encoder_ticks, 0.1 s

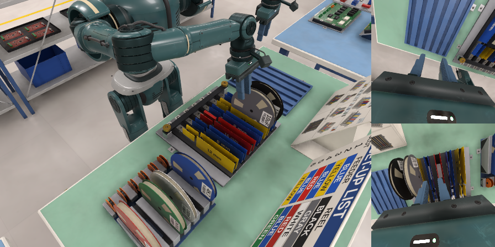R joints 109 13 -100 95 -87 80 -99, 469 14 225, 25 1 -97, 1 -100 -1, 24. L joints 105 87 -91 127 98 -101 47, 321 364 218, 1 1 -100, 11 -99 -1, 40. Torso joints 498. Base. Camera 734 -545 757, -44 48 -76, 73 68 1
3286,2191,911,3123,1062,2961,922,24,3243,3043,1011,3496,3165,903,2578,40,498,0,0,2048

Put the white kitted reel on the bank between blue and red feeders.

3301,2304,885,3201,1060,2946,885,24,3244,3043,1012,3496,3166,902,2578,40,497,0,0,2048
